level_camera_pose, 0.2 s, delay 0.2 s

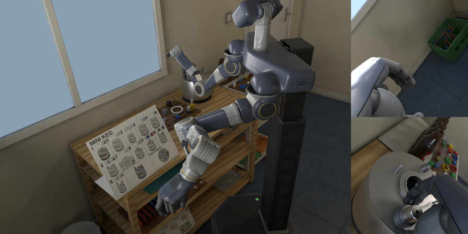R 22 786 1812, 0 100 0, 67 0 75, 39, tips 15 19 125, 24 73 126, 7 74 125, -10 43 56, -22 42 51. L -67 721 622, 0 100 0, 93 0 37, 45, tips 15 -17 124, 24 -76 126, 7 -77 125, -10 -40 66, -21 -39 60. Base. Camera 979, -4 52 85, 100 8 0
R505697703500600500567500575039t500500500i500500500m500500500r500500500l500500500 L483680405500600500593500537045t500500500i500500500m500500500r500500500l500500500 B500500500

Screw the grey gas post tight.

R506696703500600500483500599041t500499500i500501500m499501500r500498509l501498507 L484680405500600500593500537044r500500499
